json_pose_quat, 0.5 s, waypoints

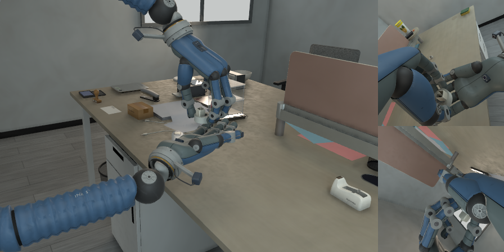R 834 339 352, 17 53 83, 26 79 -55, 45, tips 92 165 119, 46 229 155, 8 245 163, -30 231 156. L 801 356 300, 3 7 -100, -95 31 0, 46, tips 27 -39 198, 42 -110 200, 11 -111 199, -19 -69 90. Camera 968 -557 625, -21 91 -37, 97 23 2
{"right": {"position": [0.834, 0.339, 0.352], "rotation": [0.946, -0.285, 0.044, -0.151], "gripper": 0.045, "thumb": [0.092, 0.165, 0.119], "index": [0.046, 0.229, 0.155], "middle": [0.008, 0.245, 0.163], "ring": [-0.030, 0.231, 0.156]}, "left": {"position": [0.801, 0.356, 0.300], "rotation": [0.030, -0.589, 0.807, 0.019], "gripper": 0.046, "thumb": [0.027, -0.039, 0.198], "index": [0.042, -0.110, 0.200], "middle": [0.011, -0.111, 0.199], "ring": [-0.019, -0.069, 0.090]}}

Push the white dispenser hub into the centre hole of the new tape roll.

{"right": {"position": [0.834, 0.338, 0.352], "rotation": [0.946, -0.284, 0.044, -0.151], "ring": [-0.030, 0.231, 0.155]}, "left": {"position": [0.801, 0.356, 0.277], "rotation": [0.032, -0.590, 0.807, 0.018], "gripper": 0.031, "thumb": [0.027, -0.047, 0.197], "index": [0.041, -0.107, 0.199], "middle": [0.011, -0.106, 0.198], "ring": [-0.019, -0.068, 0.090]}}
